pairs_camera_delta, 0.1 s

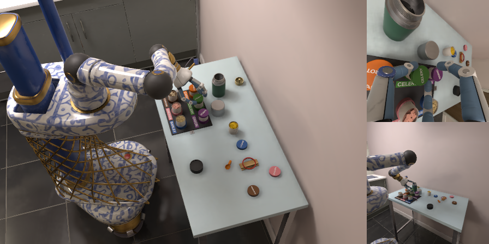R 69 -110 1713, 67 66 33, -11 54 -83, 47, tips 0 -31 146, 26 15 145, -29 17 146. Camera 2139, -6 -59 -80

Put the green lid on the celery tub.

position x=+1 y=+3 z=+6 grip=-15 thumb thumb_x=+0 thumb_y=+3 thumb_z=-1 index index_x=+0 index_y=+0 index_z=+0 middle middle_x=+3 middle_y=-3 middle_z=-1
